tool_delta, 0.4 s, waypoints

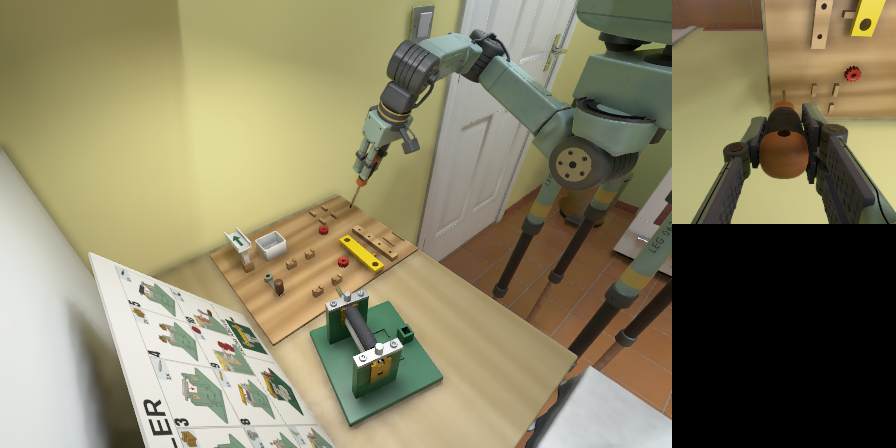R 73 362 675, -24 93 29, -78 0 -62, 31. Base. Camera 532, -1 62 78, 100 1 0

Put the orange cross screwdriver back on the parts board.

R534497508500500500469 B500500500
